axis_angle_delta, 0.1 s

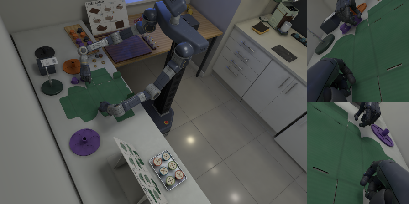R 613 -156 24, 4 15 -99, 25 96 16, 26, tips 16 18 106, 16 75 107, 6 43 74, -10 40 66, -21 39 59. L 612 155 24, 4 -15 -99, -26 95 -16, 27, tips 16 -18 107, 16 -76 108, 6 -44 75, -10 -41 66, -21 -39 60. Base. Camera 964 964 1334, -43 -44 -79, -84 52 16

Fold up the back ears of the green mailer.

right position: -0.6 -1.4 -1.0; gripper: 2.6; thumb: 0.0 0.0 0.0; index: 0.0 0.0 0.0; middle: 0.0 0.0 0.0; little: 0.0 0.0 0.0
left position: 0.1 1.7 -0.2; gripper: 2.7; thumb: 0.0 0.0 -0.1; index: 0.0 0.0 0.0; middle: 0.0 0.0 0.0; ring: 0.0 0.0 0.0; little: 0.0 0.0 0.0
base: 0.0 0.0 0.0
